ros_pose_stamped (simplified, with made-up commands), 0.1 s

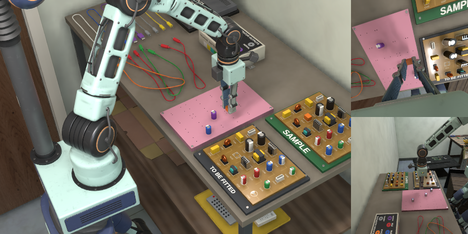R 500 103 70, 0 0 -100, 8 -100 0, 19. Camera -176 -1094 1312, 28 68 -68, 89 -44 -7
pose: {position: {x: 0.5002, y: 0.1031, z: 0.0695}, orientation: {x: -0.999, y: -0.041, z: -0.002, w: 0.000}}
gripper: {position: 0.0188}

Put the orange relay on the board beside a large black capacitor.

pose: {position: {x: 0.4763, y: 0.0444, z: 0.0733}, orientation: {x: -0.999, y: -0.040, z: 0.001, w: 0.001}}
gripper: {position: 0.0111}
